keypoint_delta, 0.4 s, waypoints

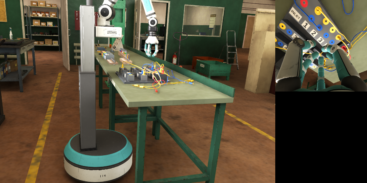R 117 208 1870, 0 100 1, 15 1 -99, 41, tips 0 -37 147, 15 -5 147, 14 19 146, -14 19 146, -15 -5 147. Base. Camera 1259, 1 26 96, 100 -4 0

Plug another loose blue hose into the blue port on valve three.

R573501627506498505494502513t500499500i500500501m500500500r500500500l501500501 B500500500
